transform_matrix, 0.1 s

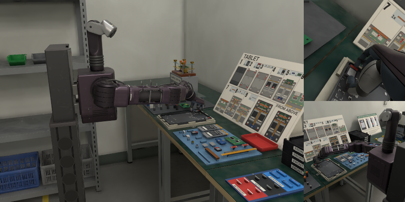R 608 192 16, 7 16 -98, 99 10 9, 14, tips 15 21 91, 14 57 92, 6 37 54, -8 35 49, -18 35 44. Base. Camera -13 -1329 565, 22 93 -28, 97 -23 -2
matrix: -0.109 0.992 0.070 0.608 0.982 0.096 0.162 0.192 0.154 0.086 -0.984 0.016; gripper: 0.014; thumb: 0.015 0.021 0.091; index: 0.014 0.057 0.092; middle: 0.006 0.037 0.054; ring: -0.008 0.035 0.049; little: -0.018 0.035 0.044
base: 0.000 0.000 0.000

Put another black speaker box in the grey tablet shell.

matrix: -0.108 0.992 0.067 0.608 0.982 0.096 0.161 0.192 0.154 0.084 -0.985 0.014; gripper: 0.000; thumb: 0.014 0.025 0.090; index: 0.015 0.052 0.090; middle: 0.006 0.038 0.054; ring: -0.008 0.036 0.048
